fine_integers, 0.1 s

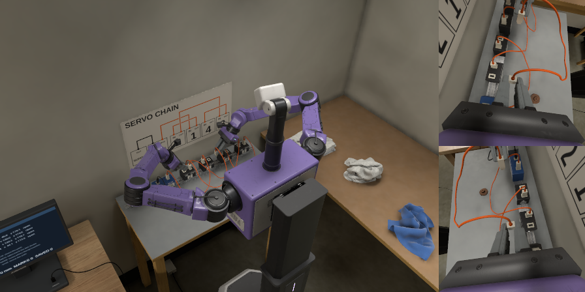R 513 -84 164, 7 61 -79, 100 -4 6, 16. L 519 117 165, 0 -62 -79, -100 4 -3, 16. Base. Camera -698 775 1550, 60 -43 -67, -58 -81 0
51346,-8362,16381,-18785,-18445,-7050,1579,51911,11734,16487,17974,-18852,6469,1578,0,0,0

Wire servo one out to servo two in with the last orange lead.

52504,-7883,16114,-18364,-17660,-7030,0,53109,10365,16020,17565,-18259,6743,0,-9,-2,3
